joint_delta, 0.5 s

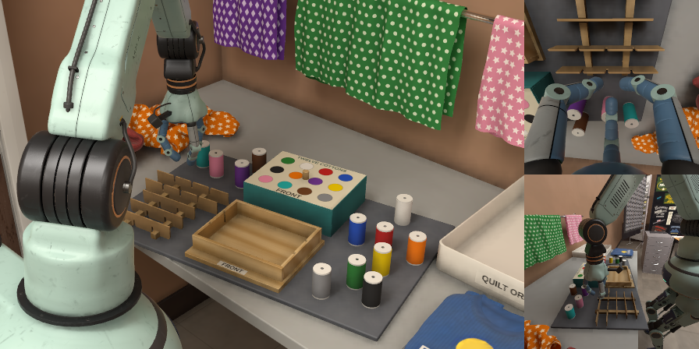R joints -35 38 97 -7 39 -31, 419 300 882, 0 -1 -100, 33 94 -1, 25, tips 0 -21 147, 18 10 146, -18 10 146. Torso joints 286. Base. Camera -447 -712 1603, 64 59 -50, 68 -74 0

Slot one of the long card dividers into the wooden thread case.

R502514501504481501501t500500500i501501500m499501500
